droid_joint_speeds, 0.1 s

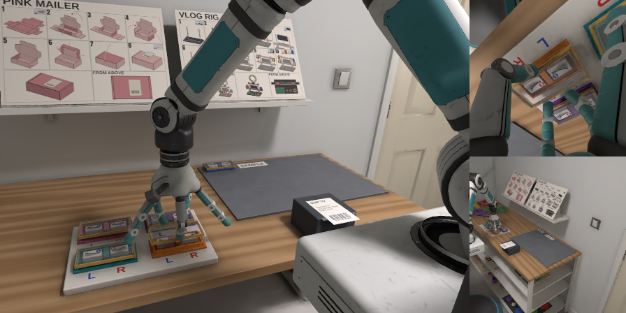R joints -40 30 108 0 42 40, 450 329 68, 0 0 -100, 100 -1 0, 55, tips 0 -35 147, 102 -33 138, 21 29 147, -21 29 147, -107 -35 135. Torso joints 701. Base. Camera -149 446 453, 87 -36 -34, -37 -93 4

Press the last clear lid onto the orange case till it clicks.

[0.01, 0.09, 0.02, 0.00, -0.11, -0.01, 0.75, 0.000, 0.000, 0.000, 0.000, 0.000, 0.000, 0.000, 0.000, 0.000, 0.000, 0.000, 0.000, 0.000, 0.000, 0.000, 0.000, 0.000, 0.000, 0.00]
